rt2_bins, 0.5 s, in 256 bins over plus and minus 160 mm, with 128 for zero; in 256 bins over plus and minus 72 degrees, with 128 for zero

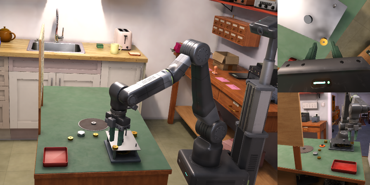R 550 145 105, 0 0 -100, -60 80 0, 40. Base. Camera 733 1509 798, -18 -93 -32, -98 15 10

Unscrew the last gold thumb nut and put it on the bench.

0 128 128 107 128 128 128 163 128 128 128
